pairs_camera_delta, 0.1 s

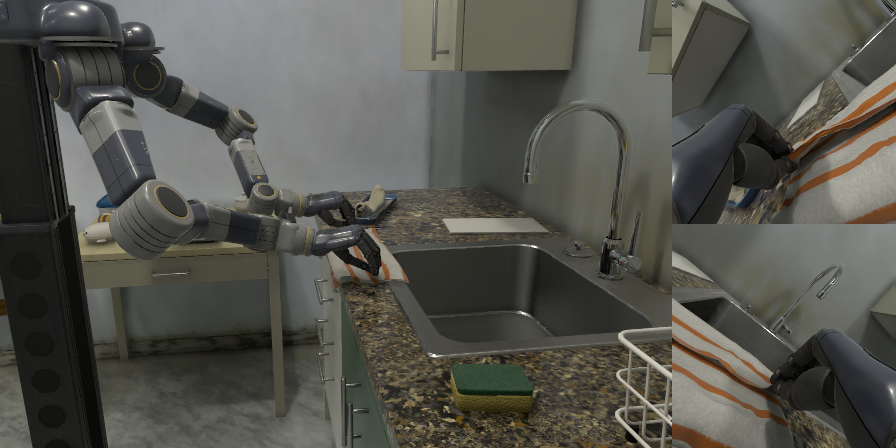R 73 89 1131, 65 72 22, 75 -65 -8, 0, tips 15 44 124, 22 51 126, 4 48 124, -12 47 121, -28 49 110. L 36 6 1418, 61 64 48, -75 65 8, 0, tips 14 -45 122, 22 -52 126, 2 -49 126, -13 -46 122, -27 -49 109. Base. Camera 1334, -1 -96 -27

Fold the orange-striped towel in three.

R: position x=+0 y=-1 z=+0 thumb thumb_x=+3 thumb_y=+22 thumb_z=-11 index index_x=-3 index_y=-14 index_z=-6 middle middle_x=+0 middle_y=-2 middle_z=-2 ring ring_x=-1 ring_y=+4 ring_z=+1 little little_x=-1 little_y=+4 little_z=+0 | L: position x=+0 y=-1 z=+0 thumb thumb_x=+4 thumb_y=-18 thumb_z=-9 index index_x=-2 index_y=+15 index_z=-6 middle middle_x=+2 middle_y=+5 middle_z=-4 ring ring_x=+0 ring_y=-5 ring_z=+1 little little_x=-1 little_y=-4 little_z=+0
